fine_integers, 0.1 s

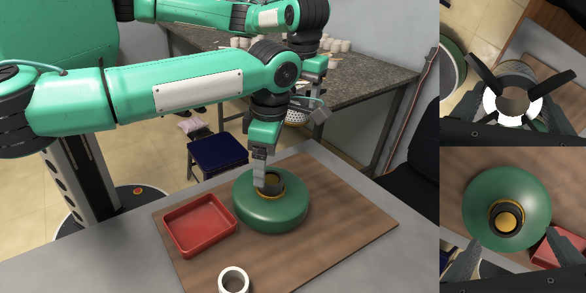R 700 9 139, 0 0 -100, 21 -98 0, 90. L 678 233 172, 1 1 -100, 99 -14 1, 74. Base. Camera 874 -399 518, -46 66 -60, 84 54 -4
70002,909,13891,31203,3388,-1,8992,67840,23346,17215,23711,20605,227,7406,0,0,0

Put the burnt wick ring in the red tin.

70125,1003,13585,31204,3386,-1,7592,67874,23317,17296,23721,20612,250,6002,9,4,1
